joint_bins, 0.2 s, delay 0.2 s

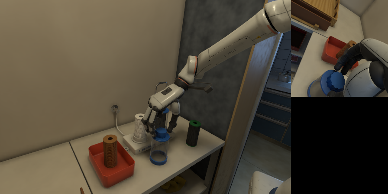R joints 21 9 119 30 63 -122, 529 -38 953, -1 1 -100, 58 82 0, 56, tips 21 28 176, 34 106 178, 9 105 178, -14 57 94, -31 55 85. Torso joints 496. Base. Camera 271 488 1326, 51 -78 -37, -82 -57 6

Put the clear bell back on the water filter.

128 128 128 128 128 128 103 128 131 128 128 127 128 128 126 128 128 128 128 128 128 128 128 128 128 128
